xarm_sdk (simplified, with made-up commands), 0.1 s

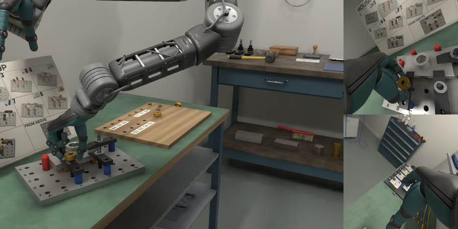R 635 -47 371, 0 0 -100, 100 0 0, 96, tips 15 -12 123, 21 106 124, 4 106 125, -13 107 122. L 484 -38 86, 0 1 -100, 9 100 1, 33, tips 16 -24 124, 24 -73 126, 6 -71 125, -10 -43 56. Base. Camera 1220 390 471, -92 -21 -32, -22 97 1
right.set_servo_cartesian([634.6, -47.4, 370.7, 180.0, 0.0, 90.1])
right.set_gripper_position(850)
right.move_thumb(14.9, -12.0, 123.1)
right.move_index(21.1, 105.7, 124.2)
right.move_middle(4.0, 106.3, 125.3)
right.move_ring(-12.5, 106.7, 121.6)
left.set_servo_cartesian([484.0, -38.4, 85.5, 179.2, -0.1, 174.9])
left.set_gripper_position(293)
left.move_thumb(16.3, -23.8, 123.8)
left.move_index(24.2, -72.7, 125.8)
left.move_middle(6.0, -71.2, 124.8)
left.move_ring(-10.2, -43.0, 55.7)
base.move(0.0, 0.0, 0.0)

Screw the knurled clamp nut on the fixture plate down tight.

right.set_servo_cartesian([634.4, -47.6, 370.5, 180.0, 0.0, 90.0])
left.set_servo_cartesian([481.1, -39.9, 84.5, 179.7, -0.1, 196.4])
left.set_gripper_position(307)
left.move_thumb(16.3, -22.6, 123.9)
left.move_index(24.1, -72.9, 125.8)
left.move_middle(6.0, -72.1, 124.8)
left.move_ring(-10.2, -43.0, 55.6)
base.move(-0.2, 0.1, 0.0)
